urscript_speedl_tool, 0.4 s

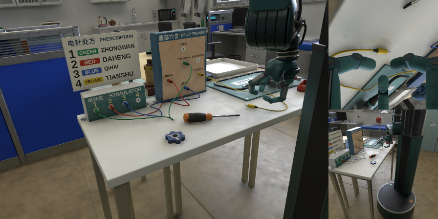R 314 294 771, -36 84 41, -55 -54 63, 27, tips 0 -22 136, 19 11 137, -19 11 136. Base. Camera 348, -3 39 92, 100 7 0

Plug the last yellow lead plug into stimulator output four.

speedl(in_tool([0.000, 0.000, 0.000, 0.00, 0.00, 0.00]), a=5)
rq_move(232)
set_thumb([0.000, 0.070, -0.014])
set_index([0.000, 0.000, 0.000])
set_middle([0.000, 0.000, 0.000])
set_base([0.000, 0.000, 0.000])
